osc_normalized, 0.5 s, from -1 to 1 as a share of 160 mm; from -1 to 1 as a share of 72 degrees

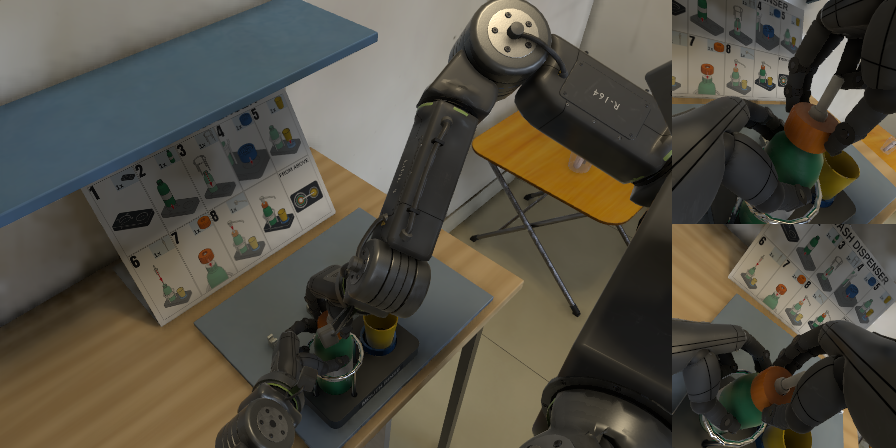R 412 91 180, 0 -1 -100, 97 -26 0, 33, tips 9 15 104, 20 60 105, 7 61 106, -8 36 47, -18 35 42. L 410 95 130, -28 -83 -47, -95 32 0, 48, tips 12 -10 104, 20 -70 105, 6 -71 106, -9 -36 47, -18 -35 43. Base. Camera 121 422 800, 46 -55 -70, -78 -62 -3

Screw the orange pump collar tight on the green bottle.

[0.000, 0.000, 0.000, 0.000, 0.000, 0.000, 0.13, -0.112, -0.226, 0.081, 0.019, 0.107, 0.031, 0.014, 0.123, 0.049, 0.000, 0.000, 0.000, 0.000, 0.000, 0.000, 0.000, 0.000, 0.000, 0.000, 0.000, 0.000, 0.18, 0.000, 0.000, 0.000, 0.000, 0.000, 0.000, 0.000, 0.000, 0.000, 0.000, 0.000, 0.000, 0.000, 0.000, 0.000, 0.000, 0.000, 0.000]
